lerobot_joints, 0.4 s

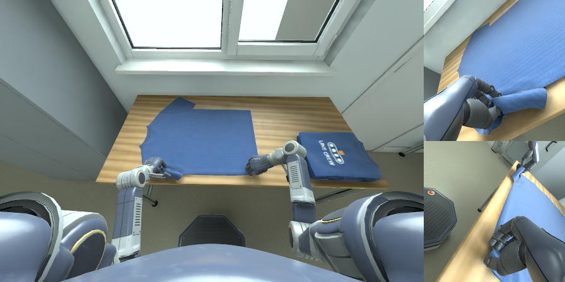R joints 69 17 -60 82 51 -96 -97, 374 -221 816, 0 -1 -100, 1 100 -1, 17, tips 15 30 125, 21 63 125, 4 61 125, -13 60 122, -28 63 109. L joints -4 -19 16 113 13 -58 -13, 370 252 848, 0 0 -100, -100 0 0, 0, tips 20 -47 121, 30 -56 126, 4 -51 124, -12 -48 122, -28 -49 110. Torso joints 669. Base. Head 0 56. Camera 102 0 1519, 56 0 -83, 0 -100 0
{"right_j1.pos": 68.8, "right_j2.pos": 16.6, "right_j3.pos": -59.9, "right_j4.pos": 82.5, "right_j5.pos": 50.5, "right_j6.pos": -96.3, "right_j7.pos": -97.0, "right_grip.pos": 18, "right_thumb_x.pos": 15.0, "right_thumb_y.pos": 30.2, "right_thumb_z.pos": 124.6, "right_index_x.pos": 20.8, "right_index_y.pos": 62.9, "right_index_z.pos": 125.2, "right_middle_x.pos": 4.2, "right_middle_y.pos": 61.5, "right_middle_z.pos": 124.9, "right_ring_x.pos": -12.6, "right_ring_y.pos": 59.8, "right_ring_z.pos": 122.1, "right_little_x.pos": -27.5, "right_little_y.pos": 63.5, "right_little_z.pos": 109.3, "left_j1.pos": -4.0, "left_j2.pos": -19.1, "left_j3.pos": 16.1, "left_j4.pos": 112.8, "left_j5.pos": 12.8, "left_j6.pos": -58.1, "left_j7.pos": -12.8, "left_grip.pos": 0, "left_thumb_x.pos": 19.8, "left_thumb_y.pos": -47.5, "left_thumb_z.pos": 120.6, "left_index_x.pos": 30.4, "left_index_y.pos": -56.4, "left_index_z.pos": 126.0, "left_middle_x.pos": 4.0, "left_middle_y.pos": -50.7, "left_middle_z.pos": 124.2, "left_ring_x.pos": -12.3, "left_ring_y.pos": -47.9, "left_ring_z.pos": 121.9, "left_little_x.pos": -27.9, "left_little_y.pos": -49.4, "left_little_z.pos": 109.5, "t1.pos": 669.5, "forward.pos": 0.0, "left.pos": 0.0, "turn_left.pos": 0.0, "pan.pos": 0.0, "tilt.pos": 55.9}

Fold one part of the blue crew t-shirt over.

{"right_j1.pos": 68.4, "right_j2.pos": 16.3, "right_j3.pos": -60.0, "right_j4.pos": 82.5, "right_j5.pos": 50.3, "right_j6.pos": -96.0, "right_j7.pos": -96.6, "right_grip.pos": 3, "right_thumb_x.pos": 14.8, "right_thumb_y.pos": 38.2, "right_thumb_z.pos": 124.7, "right_index_x.pos": 20.8, "right_index_y.pos": 55.3, "right_index_z.pos": 125.3, "right_middle_x.pos": 4.1, "right_middle_y.pos": 55.2, "right_middle_z.pos": 125.8, "right_ring_x.pos": -12.6, "right_ring_y.pos": 50.2, "right_ring_z.pos": 121.2, "right_little_x.pos": -27.6, "right_little_y.pos": 55.4, "right_little_z.pos": 109.3, "left_j1.pos": -4.0, "left_j2.pos": -19.1, "left_j3.pos": 16.1, "left_j4.pos": 112.8, "left_j5.pos": 12.8, "left_j6.pos": -58.2, "left_j7.pos": -12.8, "left_grip.pos": 0, "left_thumb_x.pos": 19.9, "left_thumb_y.pos": -71.3, "left_thumb_z.pos": 106.7, "left_index_x.pos": 19.3, "left_index_y.pos": -36.9, "left_index_z.pos": 116.6, "left_middle_x.pos": 4.7, "left_middle_y.pos": -43.5, "left_middle_z.pos": 120.2, "left_ring_x.pos": -12.4, "left_ring_y.pos": -47.9, "left_ring_z.pos": 121.9, "left_little_x.pos": -27.8, "left_little_y.pos": -49.4, "left_little_z.pos": 109.5, "t1.pos": 669.3, "forward.pos": -0.1, "left.pos": 0.1, "turn_left.pos": 0.0, "pan.pos": 0.0, "tilt.pos": 55.9}
